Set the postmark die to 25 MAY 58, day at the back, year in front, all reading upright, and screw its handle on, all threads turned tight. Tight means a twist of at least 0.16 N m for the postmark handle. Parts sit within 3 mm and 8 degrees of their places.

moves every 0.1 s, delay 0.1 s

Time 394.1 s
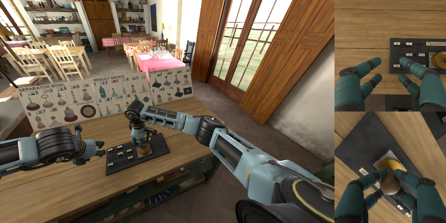C539 R468625340500600500467500405009t520488629i519513629m481512629r481488629e541577317 L423607314483589542593500538033t519524631i519476631m481476631r481524631e384535236

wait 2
Rt499506498i500490496m500489495r500510496
Rt500502500i500497499m500496499r500504499
Rt500499500i500501500m500501500r500499500
Rt500497500i500503500m500503500r500497500
Rt500495500i500505500m500505500r500495500
R501498499500501500500t499481501i500518501m500519501r500481501
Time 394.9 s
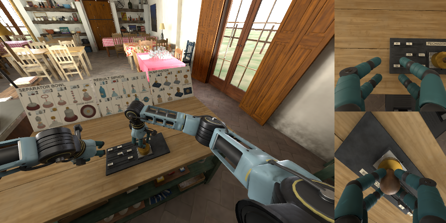C539 R468625340500600500465500406015t520485630i519516630m481515630r481485630e541577317 L423607314483589542593500538033t519524631i519476631m481476631r481524631e384535236

R501493500t499474500i500527500m500528500r500473500
R501484500t499482500i500519500m500521500r500479500
R501471500t499493500i500509500m500509500r500491500
R503459499i500501501
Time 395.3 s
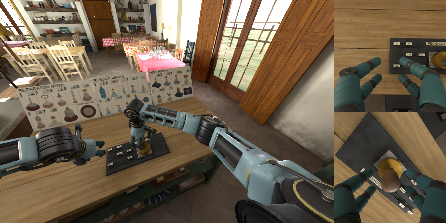C539 R468623340500600500464500407061t519462630i519538630m481539631r481462630e541576318 L422607314483589542593500538033t519524631i519476631m481476631r481524631e384535236

R510453500r500501501
R520453502e515473510
R535458506e531467512
R548464508e545464511
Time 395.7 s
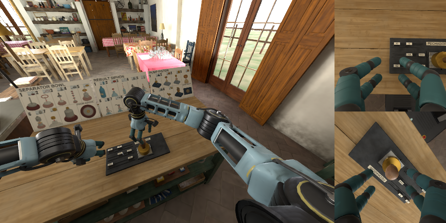C539 R471608341499600501464500407060t518462631i519538631m481539631r481462631e543571320 L423607314483589542593500538033t519524631i519476631m481476631r481524631e384535236

R554470509e549470507
R553474508
R543480506e538485499
R532486505e526484499
